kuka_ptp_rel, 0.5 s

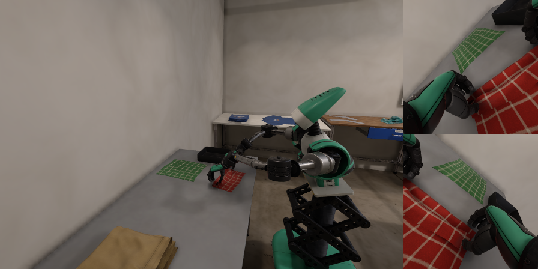R joints 96 42 -90 110 44 -80 82, 578 -108 39, 6 0 -100, 98 -17 6, 39, tips 15 20 124, 21 74 126, 4 74 125, -12 74 122, -28 77 109. L joints 109 41 -105 96 61 -49 51, 635 97 39, 7 -1 -100, -95 30 -7, 32, tips 15 -23 125, 21 -70 125, 4 -70 125, -13 -71 122, -28 -72 109. Torso joints 166. Base. Camera 447 1224 681, 23 -93 -29, -97 -24 -1

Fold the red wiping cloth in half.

R: PTP_REL {A1 -0.04, A2 -0.50, A3 1.04, A4 -1.03, A5 3.33, A6 -1.56, A7 -0.16}
R: GRIP(39.1)
L: PTP_REL {A1 0.46, A2 -0.78, A3 0.24, A4 -1.16, A5 4.11, A6 -2.34, A7 -2.81}
L: GRIP(31.9)
